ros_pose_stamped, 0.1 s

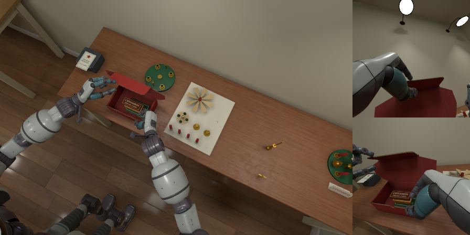R 650 -45 930, 1 67 -74, 100 -1 0, 14, tips 21 34 153, 23 82 154, 9 54 91. L 715 117 1052, 68 -66 -32, -44 -1 -90, 15, tips 21 -34 153, 22 -85 155, 9 -55 94. Base. Camera 428 -371 2057, 26 13 -96, 43 -90 0
right_pose: {position: {x: 0.6500, y: -0.0447, z: 0.9304}, orientation: {x: -0.663, y: -0.656, z: -0.259, w: 0.253}}
right_gripper: {position: 0.0139}
right_thumb: {thumb_x: 0.0209, thumb_y: 0.0340, thumb_z: 0.1529}
right_index: {index_x: 0.0229, index_y: 0.0823, index_z: 0.1544}
right_middle: {middle_x: 0.0085, middle_y: 0.0542, middle_z: 0.0908}
left_pose: {position: {x: 0.7149, y: 0.1170, z: 1.0523}, orientation: {x: -0.430, y: 0.690, z: -0.565, w: 0.138}}
left_gripper: {position: 0.0153}
left_thumb: {thumb_x: 0.0210, thumb_y: -0.0340, thumb_z: 0.1533}
left_index: {index_x: 0.0224, index_y: -0.0847, index_z: 0.1553}
left_middle: {middle_x: 0.0086, middle_y: -0.0547, middle_z: 0.0940}
base: {forward: 0.0000, left: 0.0000, turn_left: 0.000}

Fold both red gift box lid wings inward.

right_pose: {position: {x: 0.6652, y: -0.0973, z: 0.9434}, orientation: {x: -0.662, y: -0.656, z: -0.258, w: 0.255}}
right_thumb: {thumb_x: 0.0210, thumb_y: 0.0334, thumb_z: 0.1527}
right_index: {index_x: 0.0224, index_y: 0.0822, index_z: 0.1543}
right_middle: {middle_x: 0.0086, middle_y: 0.0542, middle_z: 0.0928}
left_pose: {position: {x: 0.7054, y: 0.1390, z: 1.0700}, orientation: {x: -0.487, y: 0.697, z: -0.516, w: 0.107}}
left_gripper: {position: 0.0142}
left_thumb: {thumb_x: 0.0209, thumb_y: -0.0338, thumb_z: 0.1536}
left_index: {index_x: 0.0224, index_y: -0.0835, index_z: 0.1554}
left_middle: {middle_x: 0.0086, middle_y: -0.0538, middle_z: 0.0929}
base: {forward: 0.0001, left: 0.0000, turn_left: 0.000}
